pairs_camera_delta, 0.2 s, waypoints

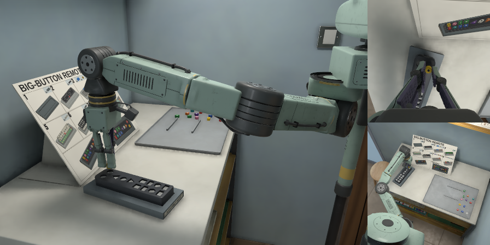R -192 94 749, 1 94 34, 20 -33 92, 14. Camera 419, 0 -94 -34

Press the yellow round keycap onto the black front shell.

position x=+0 y=+3 z=+2 grip=-5
